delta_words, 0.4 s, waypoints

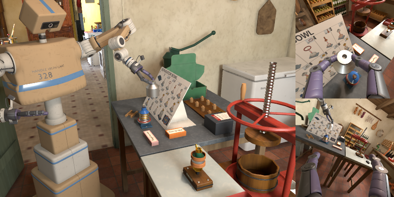R -473 430 991, 96 9 28, 29 -41 -86, 126, tips 0 -74 146, 0 74 147. L 7 414 1358, 72 63 -29, -37 -1 -93, 31, tips 0 23 145, 0 -24 146. Base. Camera 1492, -1 36 93, 100 3 0

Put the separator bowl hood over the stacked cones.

R away 1 tipaway 0i500500500 L right 2 down 35 near 10 tipnear 3 cw 5 tipleft 1 close 15t500481492i500529488
